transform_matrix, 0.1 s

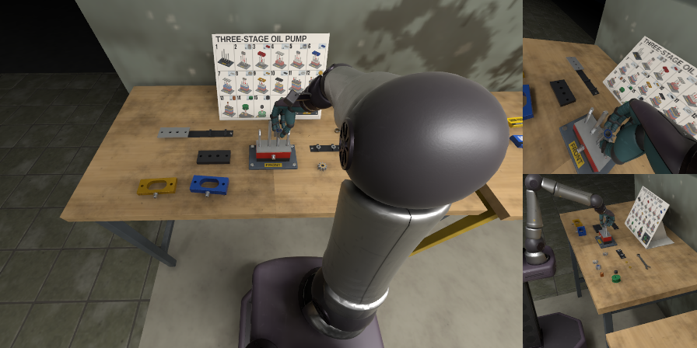R 505 108 133, -12 18 -97, 83 55 0, 20, tips 15 29 124, 21 64 125, 5 65 125, -12 58 122, -28 61 109. Camera 14 155 594, 57 1 -82, 2 -100 0
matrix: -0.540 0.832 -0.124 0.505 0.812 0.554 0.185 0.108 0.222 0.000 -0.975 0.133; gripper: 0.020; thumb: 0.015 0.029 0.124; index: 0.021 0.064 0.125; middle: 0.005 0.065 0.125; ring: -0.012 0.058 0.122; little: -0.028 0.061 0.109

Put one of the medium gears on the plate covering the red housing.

matrix: -0.540 0.832 -0.124 0.504 0.812 0.554 0.185 0.108 0.222 -0.001 -0.975 0.129; gripper: 0.006; thumb: 0.017 0.048 0.118; index: 0.020 0.052 0.122; middle: 0.004 0.058 0.123
